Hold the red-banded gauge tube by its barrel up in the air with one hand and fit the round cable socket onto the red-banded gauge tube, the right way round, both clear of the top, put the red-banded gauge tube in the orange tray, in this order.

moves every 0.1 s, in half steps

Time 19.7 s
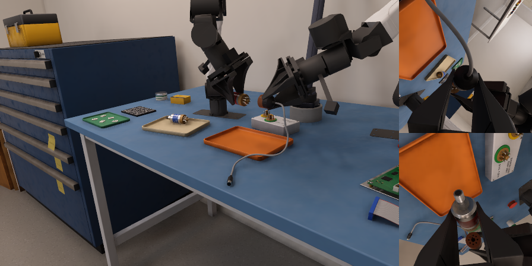C519 R526550449550585485578464552031 L536547425410539520457415471031

R510496494 L498490504498504513500
R507496496500500496500
hold
R506496499
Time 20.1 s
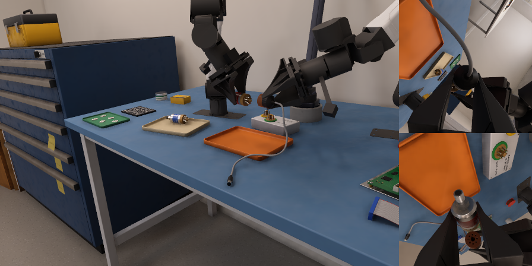C519 R526550449552584485577462551031 L536546426409535521460413472031

L498496501
L496504512
L491512524
L486516534498500504500
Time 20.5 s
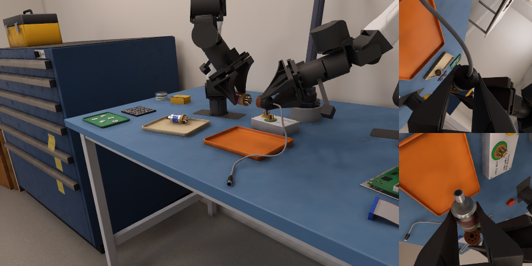C519 R526550449552584485577462551031 L535548428409535521460413472031

L483512538
L483502529499500505500
L485494521499500505500
L487490513499500505500
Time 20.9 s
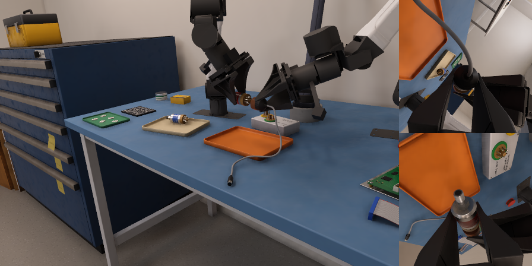C519 R526550449552584485577462551031 L533550433408534521461412473031

L489490509
L491488508
L491488505
hold
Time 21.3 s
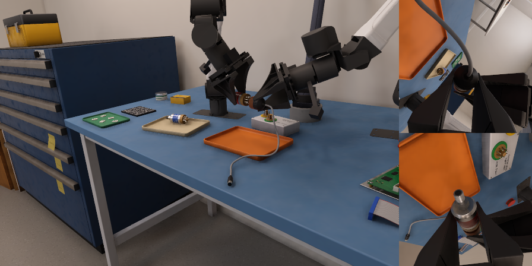C519 R526550449552584485577462551031 L532549435408534521462412473031

L494490501
L494490501
hold
L494488501
L494482501501498506500
L493476504502496508500
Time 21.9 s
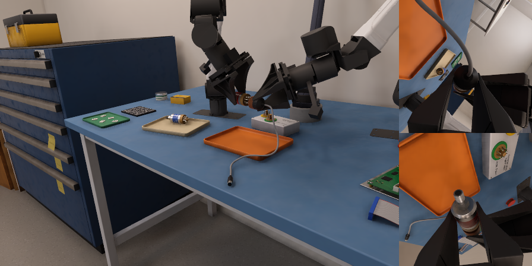C519 R526550449552584485577462551031 L532549435408533520462412473031

L493480504
L493486504500498504500
L492488502
L491490505
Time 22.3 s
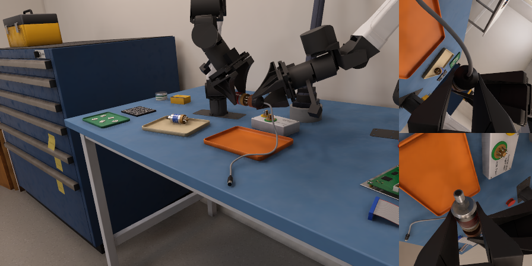C519 R526550449552584485577462551031 L532548436407532519463411472031

hold
L491492505
L491490505
L491490508
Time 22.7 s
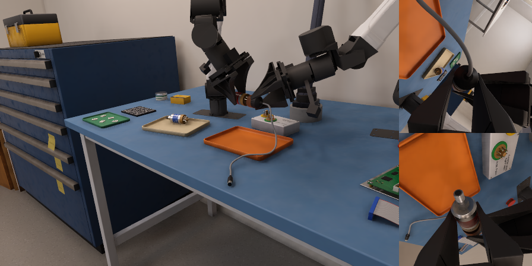C519 R526550449552584485577462551031 L531549436407533519463411472031

R505496490496498498500 L491486512500504504500
R509494483491498496500 L492484521501508506500
R511492475488498496500 L490482527504510507500
R511490468483498494500 L487478533505514509500
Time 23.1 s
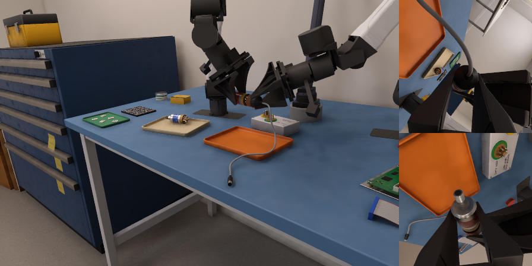C519 R527550449552584485577462552031 L531548437408532520463411472031

R510490466 L488478535
hold
hold
R523480442471494490500 L484464559505526513500
R533470415456492485500 L479452585508536516500
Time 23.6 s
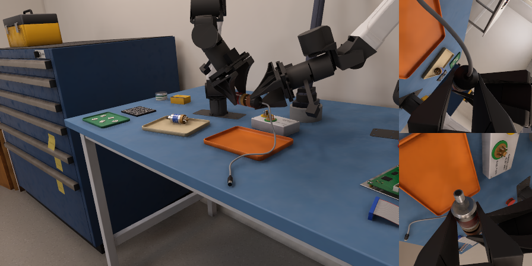C519 R527550448552584484577462552031 L531548437408532520463411473031

R540456392444490480500 L478438611512546521500
R548444373434486476500 L477426637515556526500
R557428354422482472500 L478412665517568529500
R565412333410480467500 L479396690519578535500
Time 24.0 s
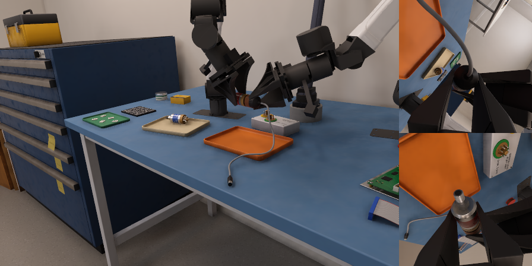C519 R527550447552584483576463553031 L530548439408532522463411473031

R575394315396476462500 L481380714522588540500
R584380298385472460500 L489370730524596544500
R585374292382470459500 L491364734525598546500
R585374292 L492364728
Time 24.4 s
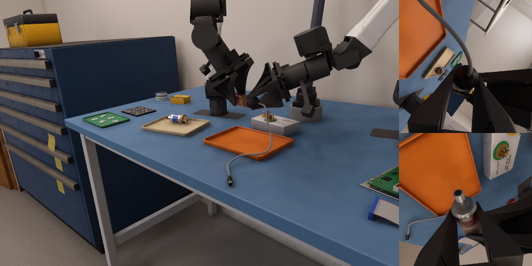C519 R527550447552584483577463552031 L529548441408532523462412473031

R579390308393474462500 L491376706523588542500
R569406328407478465500 L489392679520576537500
R559424350420482471500 L487406653517564532500
R552440373433486475500 L485422626514554527500
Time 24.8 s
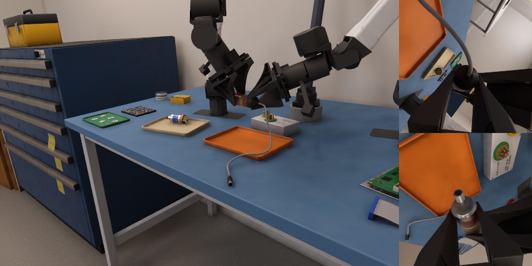C519 R526550448552584484577463552031 L529549440408533521462411473031

R542454398445490479500 L487436599511542522500
R533468422460492484500 L489452572508530516500
R523478449475496489500 L493466544504520511500
R515488475487498494500 L499480517502508508500
R505496501502500499500 L505492490499496503500
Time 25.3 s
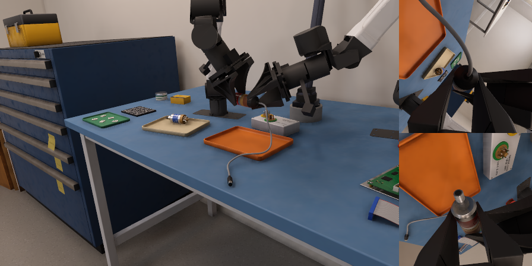C519 R526550449552584485577462552031 L529549439408533519462411473031

R497502525514502503500 L513502467496488498500
R494502529515504505500 L512506465496486498500
R495502526 L510506471496488498500
hold
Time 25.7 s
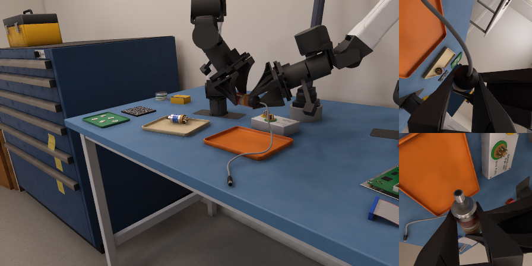C519 R527550449552584486577461551031 L530549438408534518462412473031

R492504526512502504500
hold
R494502525 L508504474496488498525
R497500511504500502500 L503498486498494501500
R501496490495500499500 L501492506502504503500
